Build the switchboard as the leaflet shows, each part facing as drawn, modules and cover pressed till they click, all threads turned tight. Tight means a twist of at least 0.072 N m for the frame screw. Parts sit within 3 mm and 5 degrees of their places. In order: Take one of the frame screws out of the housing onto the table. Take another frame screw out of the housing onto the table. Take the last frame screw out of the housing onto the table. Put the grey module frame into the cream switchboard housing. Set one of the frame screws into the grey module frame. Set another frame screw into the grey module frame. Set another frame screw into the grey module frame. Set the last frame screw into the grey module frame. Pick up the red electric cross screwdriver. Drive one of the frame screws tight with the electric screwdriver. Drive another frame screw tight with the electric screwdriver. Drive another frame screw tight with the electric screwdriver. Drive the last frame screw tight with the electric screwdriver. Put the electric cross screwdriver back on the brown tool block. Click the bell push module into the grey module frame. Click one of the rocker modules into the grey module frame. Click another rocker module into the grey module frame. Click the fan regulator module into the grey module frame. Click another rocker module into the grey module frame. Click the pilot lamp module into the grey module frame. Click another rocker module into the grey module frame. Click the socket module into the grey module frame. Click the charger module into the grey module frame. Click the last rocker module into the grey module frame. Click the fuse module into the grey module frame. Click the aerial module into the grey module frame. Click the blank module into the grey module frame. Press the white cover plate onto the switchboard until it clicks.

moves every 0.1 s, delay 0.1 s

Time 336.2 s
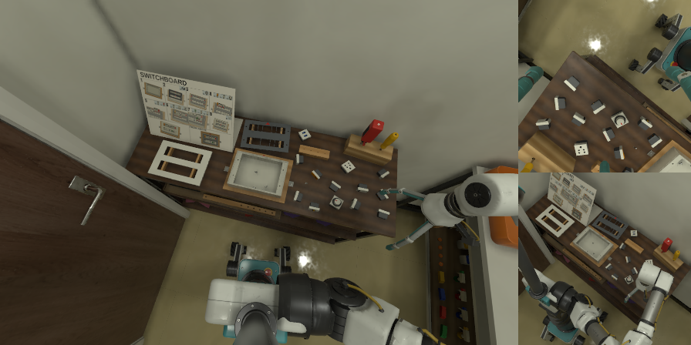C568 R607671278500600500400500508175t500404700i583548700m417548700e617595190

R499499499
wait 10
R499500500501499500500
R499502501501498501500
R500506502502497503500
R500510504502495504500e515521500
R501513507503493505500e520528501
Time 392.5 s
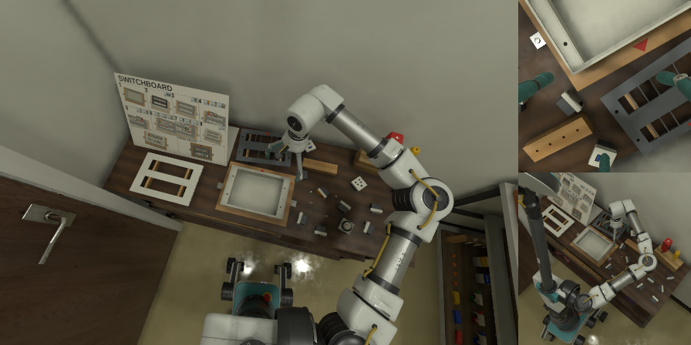C568 R526693337500600500471500596148t500421699i570541700m430540700e597632283

R498490500t500513500i490494500m510494500
R497490501500501500500t500512500i491495500m510494500
R496490503500502500500t500512500i491495500m510494500
R494491505500504500500t500512500i490494500m510494500
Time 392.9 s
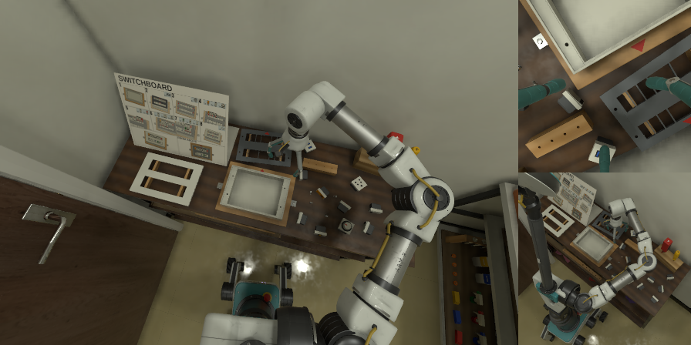C568 R526690337500600500471500596118t500437699i558534700m443533700e596631283

R493492506500504500500t500512500i491494500m510494500
R492494507500505499500t500512500i490494500m510494500
R491495508500505499500t500512500i490494500m510494500
R490496509501505500500t500510500i490494500m510494500
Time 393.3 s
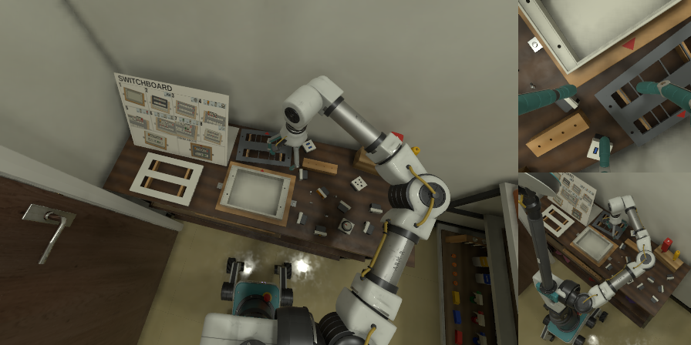C568 R524688340500600499476500597087t500453699i546526700m456525700e593629285

R490497510501505500500t500505500i490494500m509495500
R489498510501505500500t500503500i495498500m504498500
R489499510500505500500t500501500i496498500m503499500
R488500511500506500500t500505499i495497499m505497499
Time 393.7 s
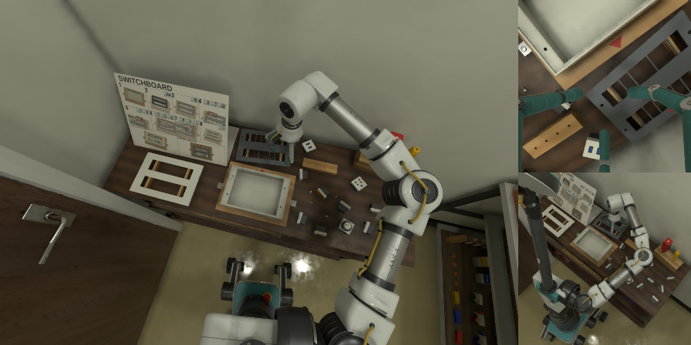C568 R521687343500600500482500598067t500461699i536521700m465520700e589629287

R487500512500506500500t500501500i498499500m501499500
R487501513500506500500t500499500
R486501513501506500500
R487502513501506500500
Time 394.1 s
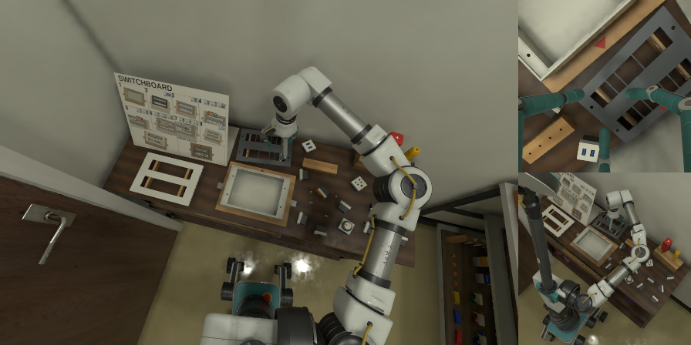C568 R517688348500600499489501599063t500462699i533519700m467519700e584629289

R487502513501506500500
R487502513500506500500
R486503512500506500500
R486503512500506500500
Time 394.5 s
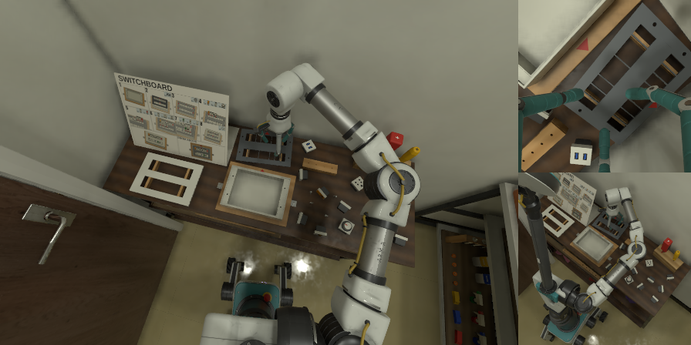C568 R513689352500600500496500600064t500462699i533519700m467519700e578629292

R487504512501506500500
R487504512501506500500
R488506511501506500500
R489506510500505500500
